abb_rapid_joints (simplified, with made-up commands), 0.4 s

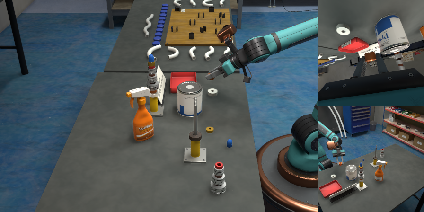R joints -1 -29 135 -47 37 64, 500 -92 137, 66 -43 -61, 55 83 1, 28. Camera 939 1421 967, -12 -84 -53, -99 17 -4
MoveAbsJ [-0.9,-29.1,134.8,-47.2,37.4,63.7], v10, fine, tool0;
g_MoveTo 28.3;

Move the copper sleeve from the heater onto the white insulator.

MoveAbsJ [6.0,-26.6,140.5,-58.8,39.1,81.9], v300, fine, tool0;
g_MoveTo 18.3;
